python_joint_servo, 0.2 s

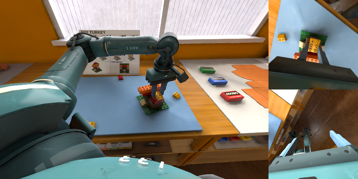R joints -9 130 33 103 -47 97 -149, 359 -319 300, 0 0 -100, 0 -100 0, 110. L joints 96 45 -86 111 -83 96 -56, 421 171 104, 0 0 -100, -85 53 0, 31. Torso joints 259. Base. Head 38 41. Camera 96 52 415, 59 46 -66, 61 -79 0
right.servo_j([-0.157, 2.263, 0.576, 1.803, -0.816, 1.702, -2.595])
right.gripper.move(0.110)
left.servo_j([1.670, 0.791, -1.504, 1.933, -1.456, 1.674, -0.985])
left.gripper.move(0.031)
torso.move(0.259)
base.move(0.000, 0.000, 0.000)
head.move(0.660, 0.720)

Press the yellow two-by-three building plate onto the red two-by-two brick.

left.servo_j([1.657, 0.796, -1.509, 1.936, -1.469, 1.662, -0.985])
left.gripper.move(0.000)
head.move(0.659, 0.719)
